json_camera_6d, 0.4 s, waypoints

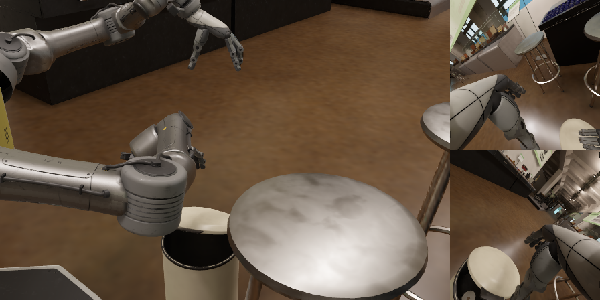R -110 81 1237, 17 77 61, 35 -63 69, 104, tips 9 -10 133, 25 112 135, 7 113 135, -12 113 132. L -28 -224 1208, -1 87 49, -100 3 -9, 104, tips 9 10 133, 25 -112 135, 6 -113 135, -11 -113 131. Camera 1296, 1 -87 -49
{"right": {"position": [-0.110, 0.081, 1.237], "rotation": [-0.922, -0.096, 0.375, 0.348, -0.630, 0.695], "gripper": 0.104, "thumb": [0.009, -0.010, 0.133], "index": [0.025, 0.112, 0.135], "middle": [0.007, 0.113, 0.135], "ring": [-0.012, 0.113, 0.132]}, "left": {"position": [-0.028, -0.224, 1.208], "rotation": [0.092, 0.488, -0.868, -0.996, 0.033, -0.087], "gripper": 0.104, "thumb": [0.009, 0.010, 0.133], "index": [0.025, -0.112, 0.135], "middle": [0.006, -0.113, 0.135], "ring": [-0.011, -0.113, 0.131]}}

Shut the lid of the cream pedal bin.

{"right": {"position": [-0.111, 0.078, 1.234], "rotation": [-0.923, -0.096, 0.373, 0.348, -0.623, 0.700], "gripper": 0.104, "thumb": [0.009, -0.010, 0.133], "index": [0.025, 0.112, 0.135], "middle": [0.007, 0.113, 0.135], "ring": [-0.012, 0.114, 0.132]}, "left": {"position": [-0.027, -0.224, 1.208], "rotation": [0.092, 0.489, -0.867, -0.996, 0.034, -0.087], "gripper": 0.104, "thumb": [0.009, 0.010, 0.133], "index": [0.025, -0.112, 0.135], "middle": [0.006, -0.113, 0.135], "ring": [-0.011, -0.113, 0.131]}}
